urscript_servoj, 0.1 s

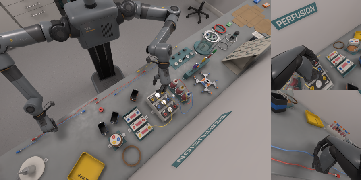R joints 20 103 -70 102 17 -6 86, 473 -528 832, 1 -1 -100, 100 -9 1, 0, tips 18 37 108, 24 50 109, 6 44 65, -13 42 58. L joints 57 77 -50 122 64 -63 69, 595 164 1074, -1 -26 -97, -100 -1 1, 32, tips 17 -23 124, 26 -71 125, 6 -71 124, -13 -40 66. Torso joints 665. Base. Camera 809 -139 1780, -33 23 -92, 46 89 6
servoj([0.3459, 1.7986, -1.2262, 1.7771, 0.2995, -0.1081, 1.5016]) # right
rq_move(255) # right
set_thumb([0.018, 0.037, 0.108]) # right
set_index([0.024, 0.050, 0.109]) # right
set_middle([0.006, 0.044, 0.065]) # right
set_ring([-0.013, 0.042, 0.058]) # right
servoj([0.9888, 1.3358, -0.8769, 2.1327, 1.1235, -1.1018, 1.2007]) # left
rq_move(170) # left
set_thumb([0.017, -0.023, 0.124]) # left
set_index([0.026, -0.071, 0.125]) # left
set_middle([0.006, -0.071, 0.124]) # left
set_ring([-0.013, -0.040, 0.066]) # left
set_torso([0.665])
set_base([0.000, 0.000, 0.0000])

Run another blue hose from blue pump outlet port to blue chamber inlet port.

servoj([0.4726, 1.8755, -1.3210, 1.8602, 0.4869, -0.1273, 1.3464]) # right
set_thumb([0.018, 0.041, 0.106]) # right
set_index([0.023, 0.045, 0.106]) # right
servoj([0.9984, 1.3266, -0.8699, 2.1529, 1.1193, -1.1163, 1.2298]) # left
set_index([0.026, -0.072, 0.125]) # left
set_ring([-0.013, -0.040, 0.067]) # left
set_base([0.000, 0.000, -0.0003])
